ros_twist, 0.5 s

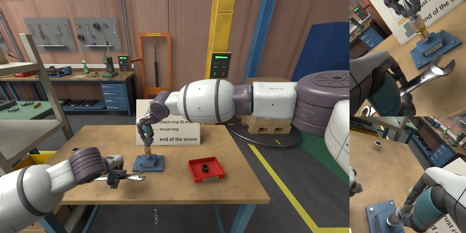R 749 234 164, -1 0 -100, 60 80 0, 7, tips 18 38 153, 25 73 154, 9 56 78. L 592 327 52, 1 6 -100, -98 -20 -2, 7, tips 25 -39 133, 26 -77 135, 9 -55 79. Base. Camera 215 13 592, 88 13 -47, 14 -99 0

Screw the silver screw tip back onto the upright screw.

right_twist: {linear: {x: -0.004, y: -0.004, z: -0.002}, angular: {x: -0.02, y: 0.02, z: -1.54}}
right_gripper: {position: 0.000}
right_thumb: {thumb_x: 0.005, thumb_y: 0.001, thumb_z: -0.001}
right_index: {index_x: -0.001, index_y: 0.002, index_z: 0.002}
right_middle: {middle_x: 0.000, middle_y: 0.000, middle_z: 0.000}
left_twist: {linear: {x: 0.000, y: 0.000, z: 0.000}, angular: {x: 0.00, y: 0.00, z: 0.00}}
left_gripper: {position: 0.000}
left_thumb: {thumb_x: 0.000, thumb_y: 0.000, thumb_z: 0.000}
left_index: {index_x: 0.000, index_y: 0.000, index_z: 0.000}
left_middle: {middle_x: 0.000, middle_y: 0.000, middle_z: 0.000}
cmd_vel: {linear: {x: 0.000, y: 0.000}, angular: {z: 0.000}}
